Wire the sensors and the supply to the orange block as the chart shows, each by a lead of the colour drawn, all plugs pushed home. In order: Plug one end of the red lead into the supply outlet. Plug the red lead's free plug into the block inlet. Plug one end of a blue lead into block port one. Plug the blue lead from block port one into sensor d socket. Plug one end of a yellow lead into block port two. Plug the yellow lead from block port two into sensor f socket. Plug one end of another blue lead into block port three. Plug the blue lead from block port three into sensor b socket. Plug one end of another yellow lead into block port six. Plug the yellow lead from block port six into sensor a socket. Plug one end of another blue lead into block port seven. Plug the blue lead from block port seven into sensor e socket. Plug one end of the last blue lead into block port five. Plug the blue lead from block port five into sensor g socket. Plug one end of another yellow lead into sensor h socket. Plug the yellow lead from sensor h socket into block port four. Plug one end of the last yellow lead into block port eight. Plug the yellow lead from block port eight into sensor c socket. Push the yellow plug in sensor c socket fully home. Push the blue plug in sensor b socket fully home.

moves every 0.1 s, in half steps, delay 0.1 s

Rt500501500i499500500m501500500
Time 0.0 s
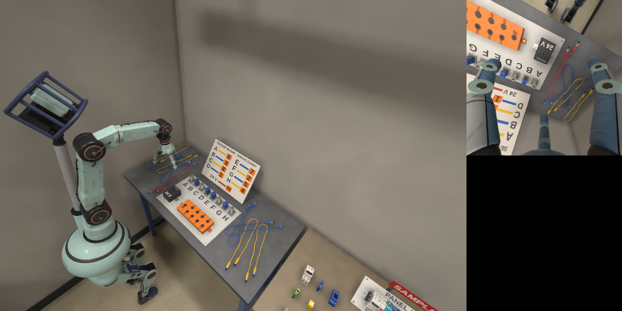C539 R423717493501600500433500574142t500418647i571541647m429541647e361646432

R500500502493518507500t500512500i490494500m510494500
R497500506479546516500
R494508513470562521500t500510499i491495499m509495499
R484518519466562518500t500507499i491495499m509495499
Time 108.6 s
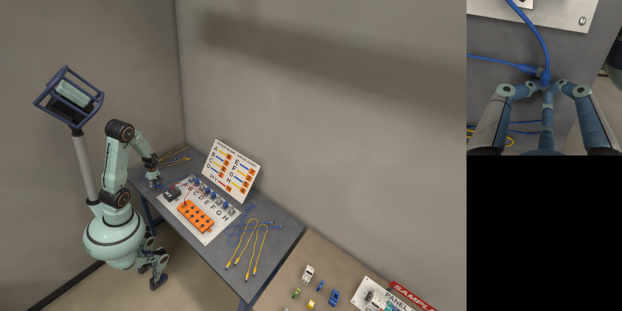C539 R386790510498600495410496456007t500486645i509508642m500508641e376651472

hold
R500504500500500502500
hold
hold
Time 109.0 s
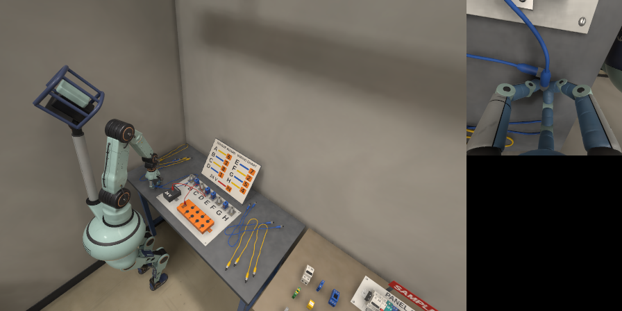C539 R386789510498600495410496456007t500486645i510508642m500508641e376651473

Rt500525485i477485481m520484481
Rt500509496i491494495m507494495
Rt500499500i501500500m499500500
Rt500497500i502501500m497501500
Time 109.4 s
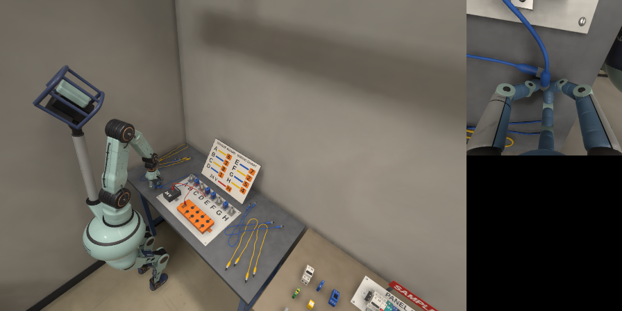C539 R386790510498600495410496456009t500485646i511509643m499509642e376651473

Rt500495500i503501500m496502500
Rt500486500i513506502m483507503
Rt500486500i517507502m480506504
Rt500491500i512505502m482504504
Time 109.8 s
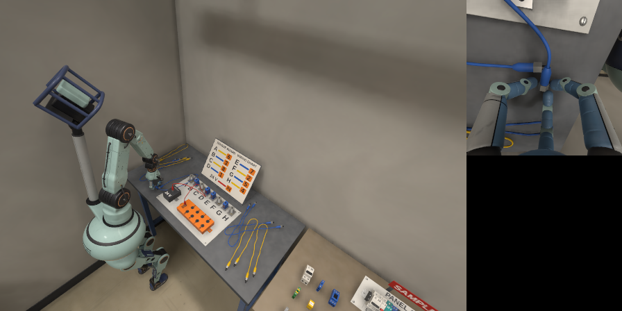C539 R386790510497600495410496456033t500472646i522514645m485514644e377651473

Ri504501501m489502502
Ri500500501
Rm497500501
hold
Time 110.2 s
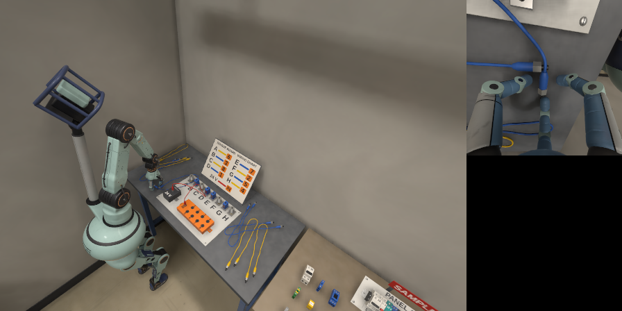C539 R386790510497600495410496456044t500469646i526516646m475516646e377651473

hold
hold
hold
R500498500
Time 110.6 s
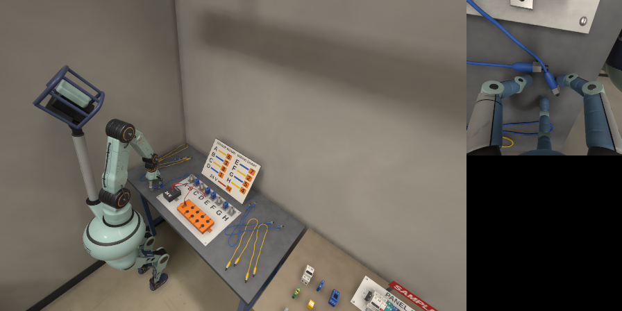C539 R386790510497600495410496456045t500469646i526516646m474515647e377651473

R500496500
R500494500
R500490500
R500482500
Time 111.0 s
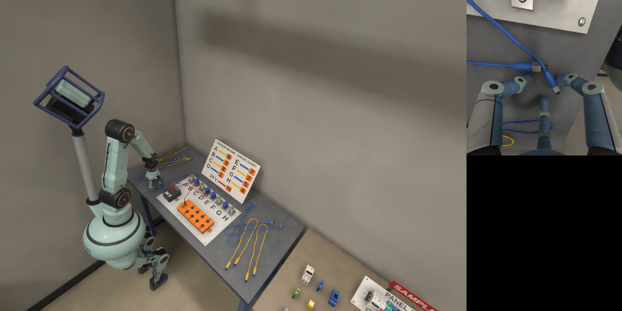C539 R386789510497600495410496456045t500469646i526516646m474515647e376650472

R500474500
R500462500
R500456502
R500472500
